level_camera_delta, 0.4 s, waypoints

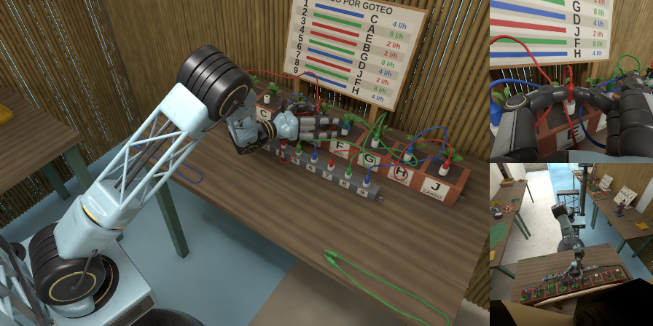R 197 808 1007, 90 1 44, 44 0 -90, 5, tips 0 -17 158, 30 102 174, 0 12 160, -30 95 176. Base. Camera 953, -5 72 69, 100 6 0

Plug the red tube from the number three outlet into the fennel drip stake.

R501513500501500499495t500518489i500506497m500473481r500499500 B500500500
